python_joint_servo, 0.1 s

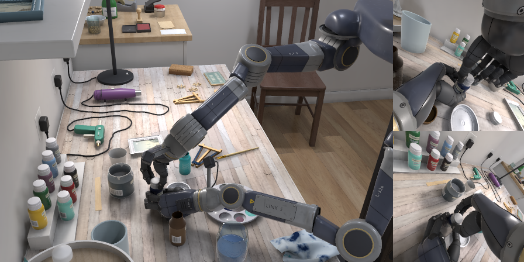R joints -18 88 -115 25 74 -83 102, 658 -7 75, 0 0 -100, 59 -81 0, 24, tips 15 26 124, 23 65 125, 6 65 124, -10 40 60, -21 40 54. L joints 27 37 -72 70 -10 -19 122, 656 -4 34, 42 -81 -41, -89 -45 -2, 28, tips 15 -25 124, 24 -67 126, 7 -68 125, -10 -43 56, -22 -41 51. Torso joints 498. Camera 693 847 768, -14 -84 -53, -99 16 2
right.servo_j([-0.320, 1.531, -1.999, 0.440, 1.299, -1.456, 1.778])
right.gripper.move(0.024)
right.move_thumb(0.015, 0.026, 0.124)
right.move_index(0.023, 0.065, 0.125)
right.move_middle(0.006, 0.065, 0.124)
right.move_ring(-0.010, 0.040, 0.060)
right.move_little(-0.021, 0.040, 0.054)
left.servo_j([0.464, 0.653, -1.251, 1.220, -0.174, -0.327, 2.131])
left.gripper.move(0.028)
left.move_thumb(0.015, -0.025, 0.124)
left.move_index(0.024, -0.067, 0.126)
left.move_middle(0.007, -0.068, 0.125)
left.move_ring(-0.010, -0.043, 0.056)
left.move_little(-0.022, -0.041, 0.051)
torso.move(0.498)

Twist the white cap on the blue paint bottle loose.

right.servo_j([-0.246, 1.558, -2.023, 0.590, 1.282, -1.384, 1.762])
right.gripper.move(0.009)
right.move_thumb(0.017, 0.048, 0.117)
right.move_index(0.022, 0.055, 0.122)
right.move_middle(0.006, 0.056, 0.121)
right.move_ring(-0.010, 0.041, 0.057)
right.move_little(-0.021, 0.041, 0.052)
left.servo_j([0.461, 0.642, -1.240, 1.208, -0.191, -0.314, 2.134])
left.gripper.move(0.013)
left.move_thumb(0.018, -0.069, 0.103)
left.move_index(0.021, -0.043, 0.116)
left.move_middle(0.005, -0.046, 0.115)
left.move_ring(-0.010, -0.043, 0.057)
left.move_little(-0.021, -0.041, 0.052)
torso.move(0.501)
